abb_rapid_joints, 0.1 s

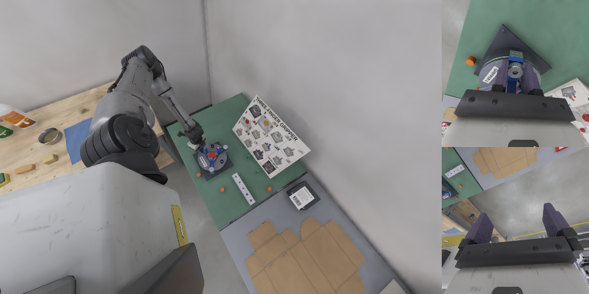R joints 13 122 6 122 127 -89 30, 318 -408 697, 0 0 -100, 0 -100 0, 94. L joints 27 79 -97 113 34 -39 -167, 179 439 115, 0 0 -100, 78 63 0, 26. Torso joints 653. Base. Head 70 66. Camera 180 56 919, 14 38 -91, 94 -34 0
T_ROB_R: MoveAbsJ [13.3,122.3,6.0,122.4,127.4,-89.2,30.0], vmax, fine, tool0;
T_ROB_R: g_MoveTo 94.0;
T_ROB_L: MoveAbsJ [27.2,79.0,-97.0,113.4,33.7,-39.1,-167.0], vmax, fine, tool0;
T_ROB_L: g_MoveTo 26.3;
Set_torso [652.8];
Set_base [0.0,0.0,0.0];
Set_head [70.0,66.0];

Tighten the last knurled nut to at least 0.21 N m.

T_ROB_L: g_MoveTo 41.3;
Set_base [0.0,-0.1,0.0];
